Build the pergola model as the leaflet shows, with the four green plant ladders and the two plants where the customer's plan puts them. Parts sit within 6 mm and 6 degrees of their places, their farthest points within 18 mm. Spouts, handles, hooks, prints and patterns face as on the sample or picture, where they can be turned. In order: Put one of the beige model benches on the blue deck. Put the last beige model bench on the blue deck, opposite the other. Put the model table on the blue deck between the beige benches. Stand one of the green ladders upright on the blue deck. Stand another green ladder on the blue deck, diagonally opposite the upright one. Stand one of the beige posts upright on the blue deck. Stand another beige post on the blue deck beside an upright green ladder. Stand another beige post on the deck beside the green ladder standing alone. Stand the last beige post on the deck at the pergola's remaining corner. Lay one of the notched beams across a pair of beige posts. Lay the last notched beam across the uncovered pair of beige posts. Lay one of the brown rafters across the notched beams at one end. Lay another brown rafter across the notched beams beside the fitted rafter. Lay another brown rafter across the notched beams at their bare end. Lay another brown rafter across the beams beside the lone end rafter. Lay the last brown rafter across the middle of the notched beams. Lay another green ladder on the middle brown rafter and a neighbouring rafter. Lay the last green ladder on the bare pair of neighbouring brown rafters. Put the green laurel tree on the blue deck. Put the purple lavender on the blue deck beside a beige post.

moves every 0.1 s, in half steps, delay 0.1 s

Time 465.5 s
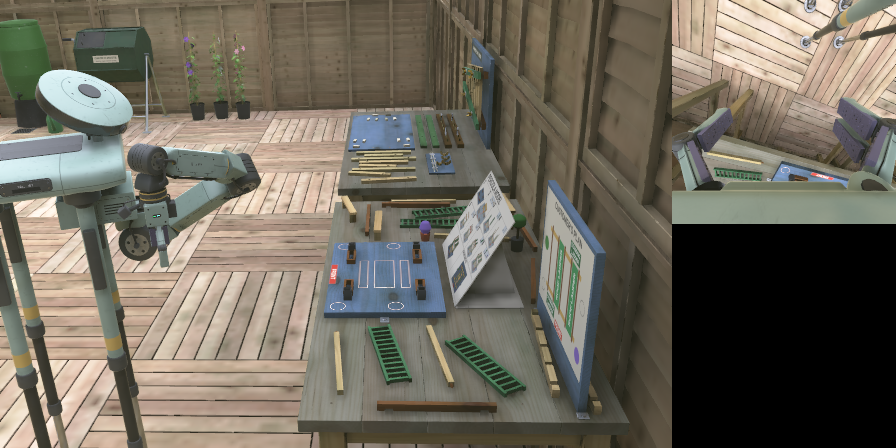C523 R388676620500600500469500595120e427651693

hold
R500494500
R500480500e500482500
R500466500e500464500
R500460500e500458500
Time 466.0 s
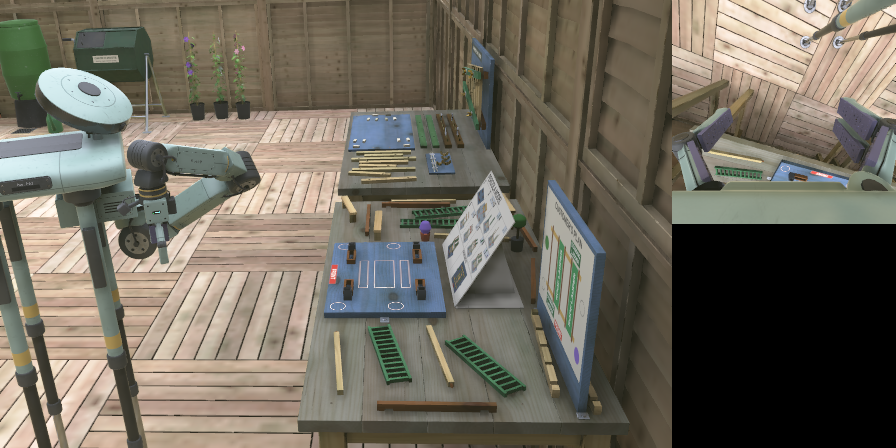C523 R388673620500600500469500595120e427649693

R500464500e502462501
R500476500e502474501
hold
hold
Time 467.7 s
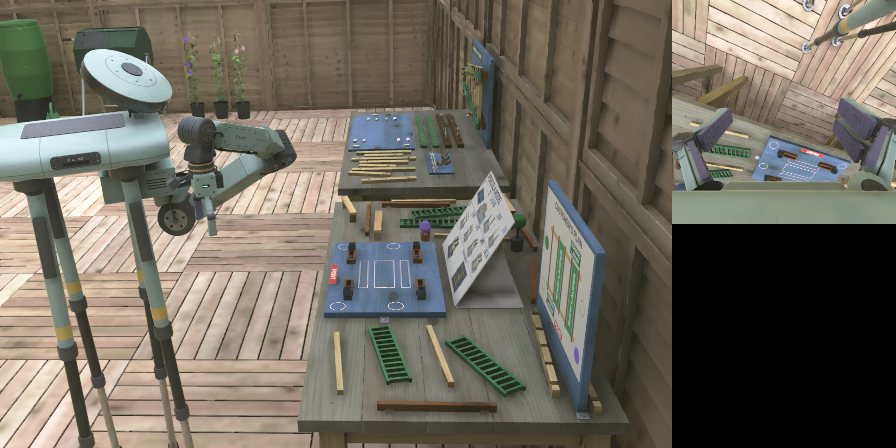C523 R416667644500600500467500594120e451641715

B561522506
B560522506
B556521505
B551519505
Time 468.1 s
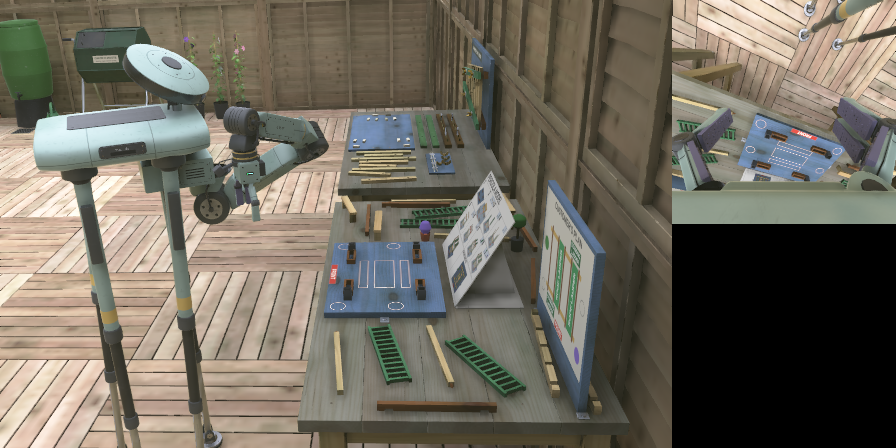C523 R440667664500600500465500594120e474641736

B546516505
B538513504
B529511503
B520508502
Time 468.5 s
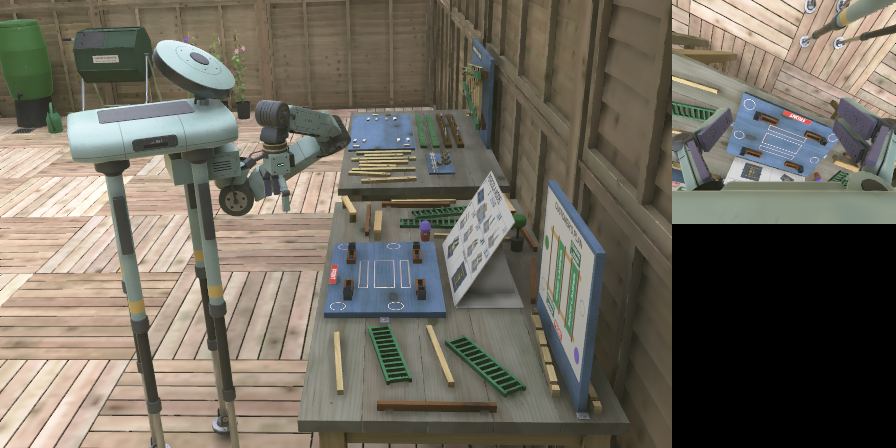C523 R456667679500600500464500593120e490641752

B509503501
hold
hold
hold
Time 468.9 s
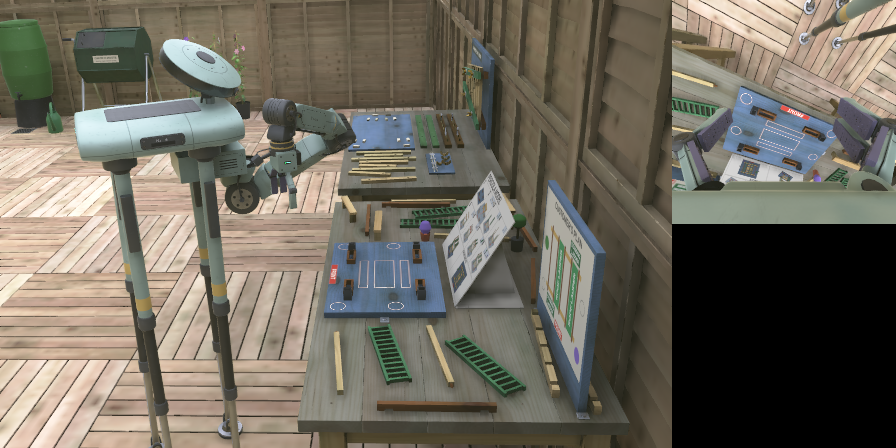C523 R459667681500600500464500593120e494641757

hold
hold
hold
R503490506500498500460
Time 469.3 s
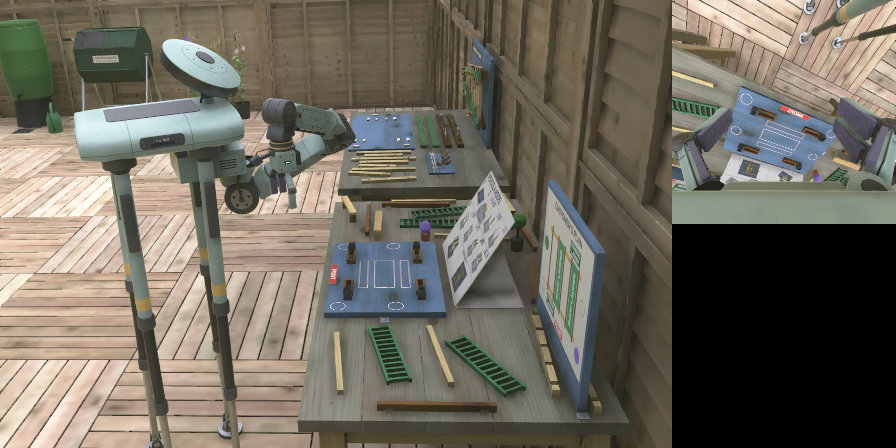C523 R459667681500600500464500593120e494641756

R509482517500496500460
R524482539500486500460
R539490564500476500460
R550502582500468500460
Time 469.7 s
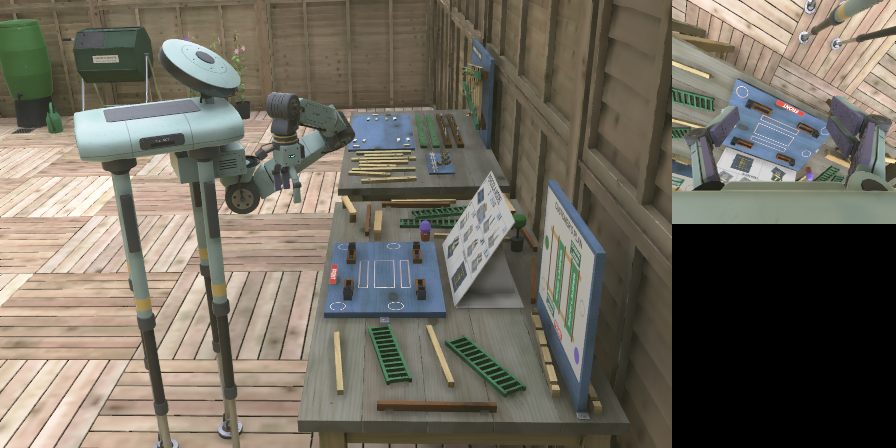C523 R462664688500600500457500590103e494641761

R553510588500464500460
R552520587500464500460
R552528587502464501468
R554534586503462499500e459514608
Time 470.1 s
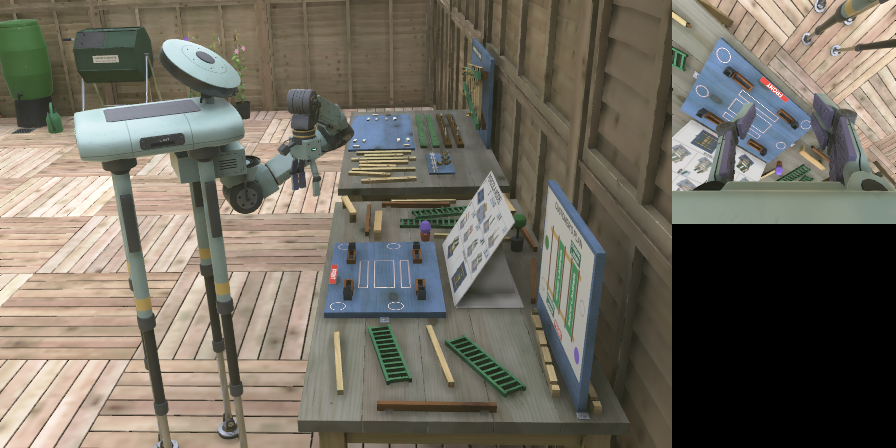C523 R474667707500600499434501575067e493646782

R552538583503464499500e450510603
R549542583502464501500e443512599
R550544582500462500500e438510591
R549544579501464498500e441516579
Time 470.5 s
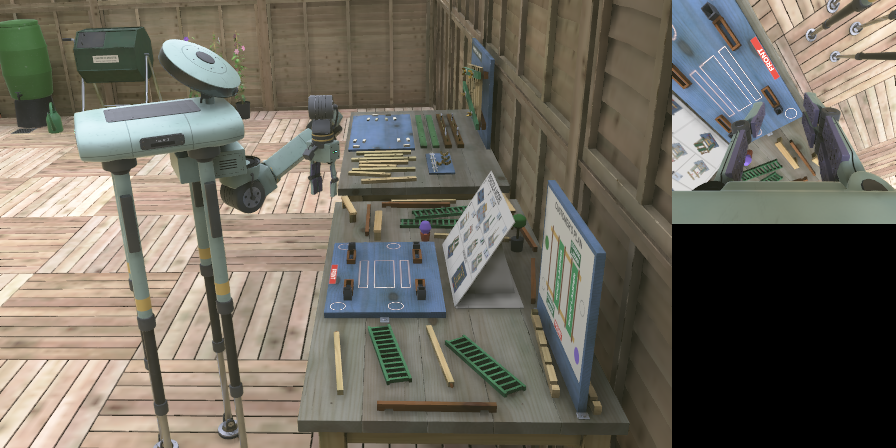C523 R486676725499600500416500554049e483650806

R548544581501464498500e431506571
R548544581500464500500e434508563
R548542581501464498500
R550544582501464498500
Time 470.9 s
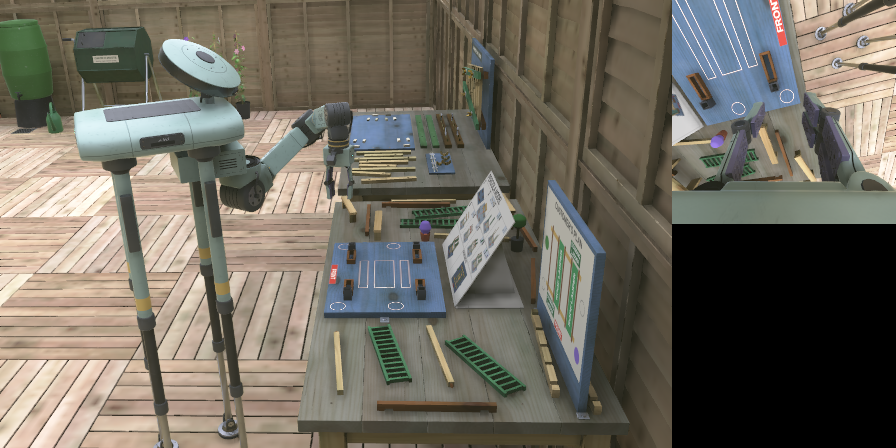C523 R496686743500600499404500528049e469653822

R549544579500468500500e449512537
R548546581500478500500e444502533
R549544583
R550544582e475530523
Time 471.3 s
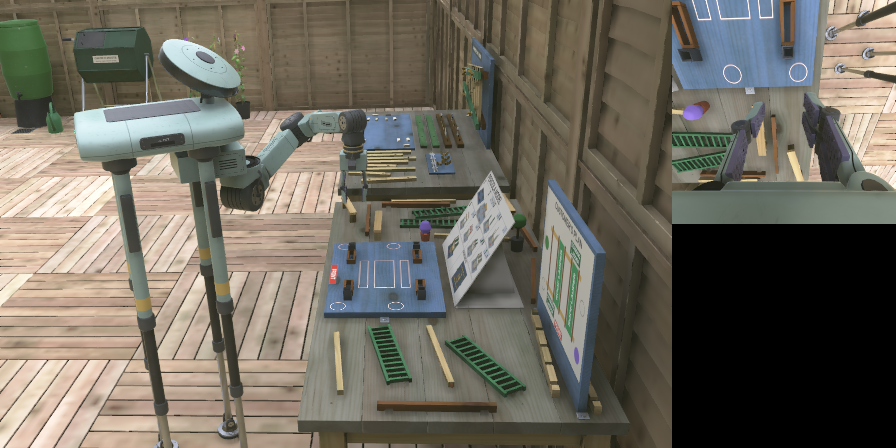C523 R507696761499600499400499508049e458657831

R550548582503500499500e468508519
R548546578e470504515
R546546577
R544550571
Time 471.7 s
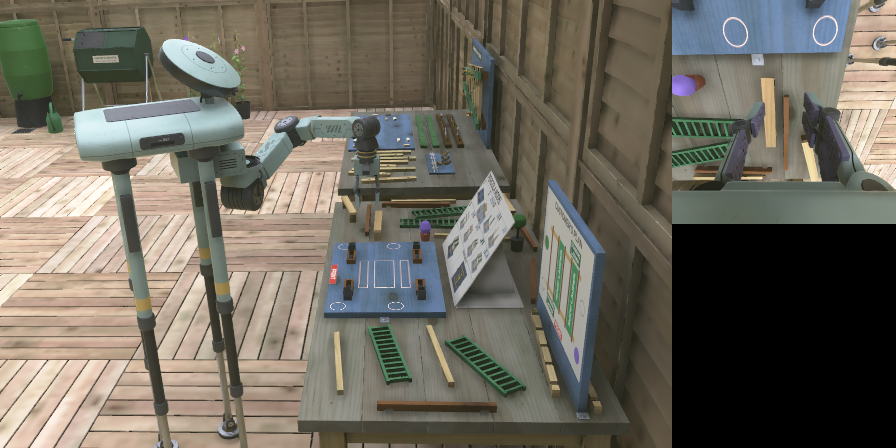C523 R518706779499600500400499508049e451661836

R540548562
R525538537
R510528515
R503514502
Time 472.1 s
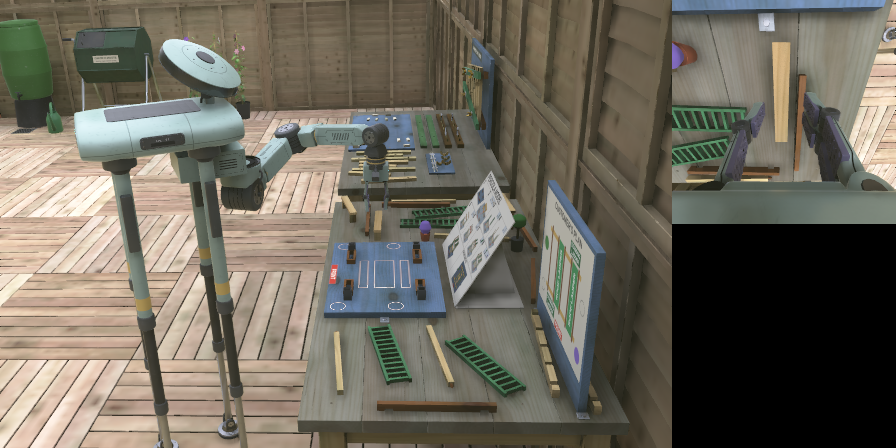C523 R525716790499600500400499508049e450668838

R501506498
hold
R500500500
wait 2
R501508503
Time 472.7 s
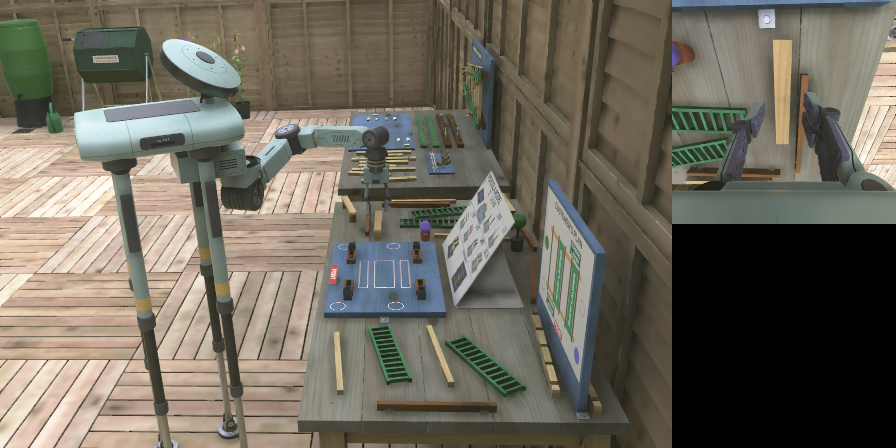C523 R525717790500600500400500508049e450669839

R501518505
R503532506
R504542509
R503544506
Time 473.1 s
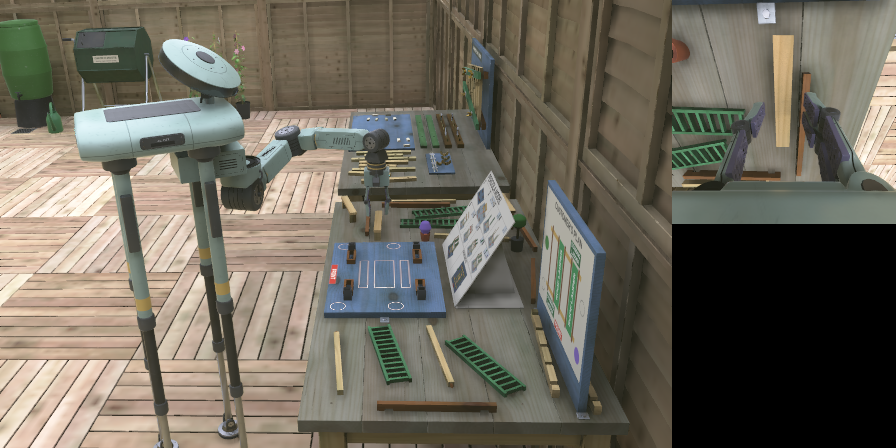C523 R526721791500600500400500508049e450671839

R501538503
R500526500
R500516500498500499460
R500510500500500500460
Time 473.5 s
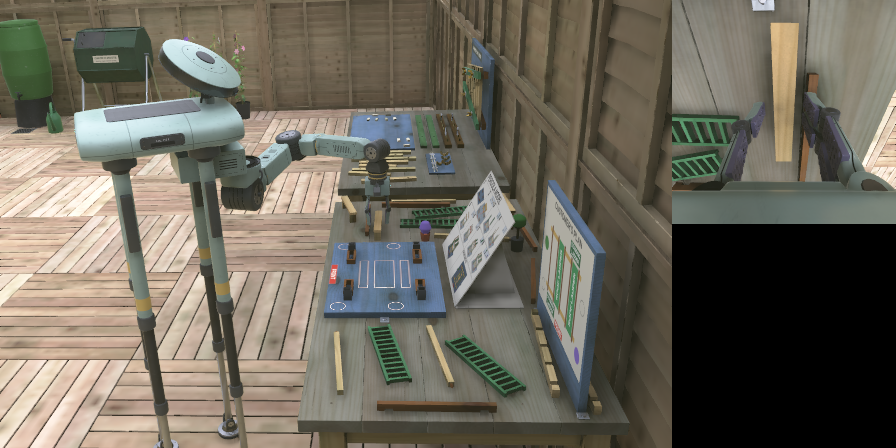C523 R526729792500600500400500508049e450675840

R500504500500500500460
R500500500500500500460
R500500500500500500464
hold
